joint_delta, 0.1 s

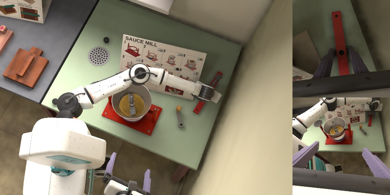R joints 87 22 -25 116 -72 101 41, 306 -5 395, 7 74 -67, 89 -35 -30, 128. L joints 92 32 -109 47 -103 71 79, 674 443 21, 23 39 -89, 85 -52 0, 43. Torso joints 304. Base. Camera 338 -219 1651, 1 35 -94, 100 3 2

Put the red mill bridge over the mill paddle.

L495498500493499494498500 B500500500
